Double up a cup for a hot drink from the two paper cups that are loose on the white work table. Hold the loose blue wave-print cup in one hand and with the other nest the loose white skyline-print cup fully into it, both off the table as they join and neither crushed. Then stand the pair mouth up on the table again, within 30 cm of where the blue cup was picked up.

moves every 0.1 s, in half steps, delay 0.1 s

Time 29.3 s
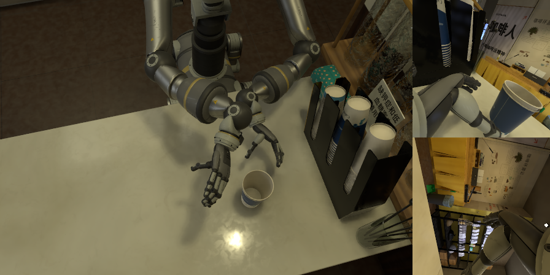C565 R500715316424549456534472410080t513483600i518595601m503596602r489596598l476593582e469718408 L550759352476539411404505528080t512511603i518411604m503410605r489410603l476412585e593751451

hold
hold
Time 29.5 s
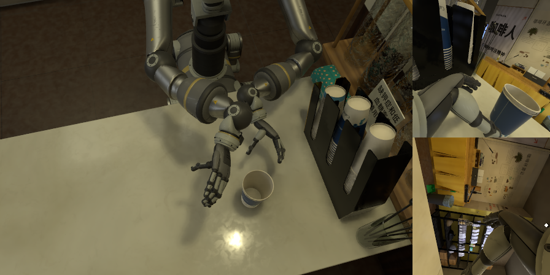C565 R500715316424549456534472410080t513483600i518595601m503596602r489596598l476593582e469718408 L550757353476539411404505528080t512511603i518411604m503410605r489410603l476412585e595751451

hold
hold
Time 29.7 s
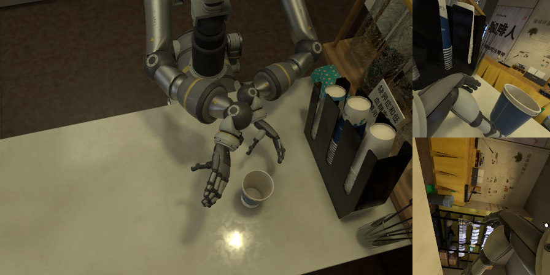C565 R500715316424549456534472410080t513483600i518595601m503596602r489596598l476593582e469718408 L550757353476539411404505528080t512511603i518411604m503410605r489410603l476412585e595751451

hold
hold
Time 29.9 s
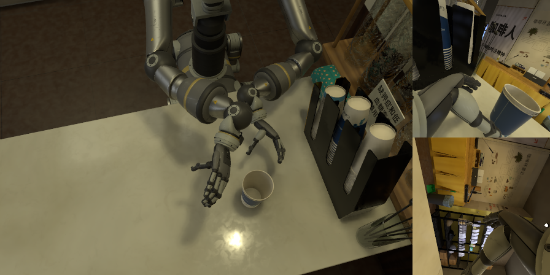C565 R500715316424549456534472410080t513483600i518595601m503596602r489596598l476593582e469718408 L550757353476539411404505528080t512511603i518411604m503410605r489410603l476412585e595751451

hold
hold
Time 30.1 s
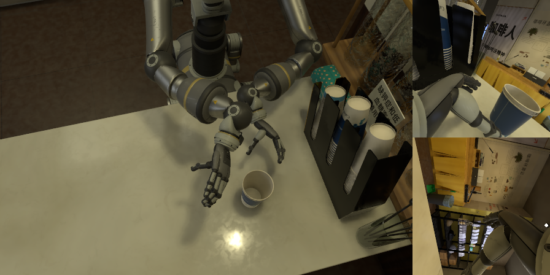C565 R500715316424549456534472410080t513483600i518595601m503596602r489596598l476593582e469718408 L550757353476539411404505528080t512511603i518411604m503410605r489410603l476412585e595751451

hold
